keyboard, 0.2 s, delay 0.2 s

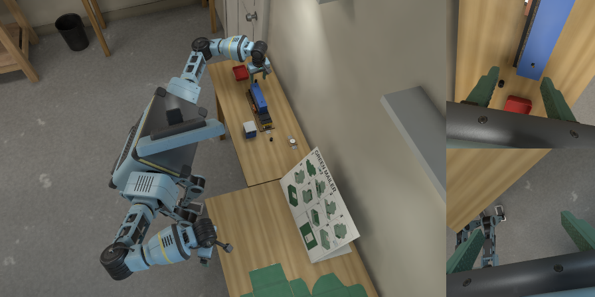R -112 1375 381, 0 100 0, -20 0 -98, 110. L 124 1493 1332, 1 100 1, -94 1 -33, 60. Base. Camera 1645, -4 86 51, 100 4 0

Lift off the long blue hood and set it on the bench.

L> f13 s19
